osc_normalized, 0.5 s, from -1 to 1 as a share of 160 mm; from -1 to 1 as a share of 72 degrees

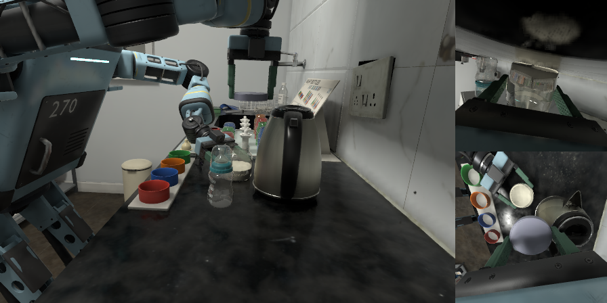R 549 -38 232, -1 1 -100, 99 15 0, 78. L 517 40 40, 66 -70 -28, 73 68 1, 89. Base. Camera 534 -680 276, -5 96 -27, 100 6 3

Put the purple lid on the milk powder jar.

[-0.164, 0.369, -0.514, 0.000, -0.005, 0.281, -0.22, 0.000, 0.000, 0.000, 0.000, 0.000, 0.000, -0.35, 0.000, 0.000, 0.000]
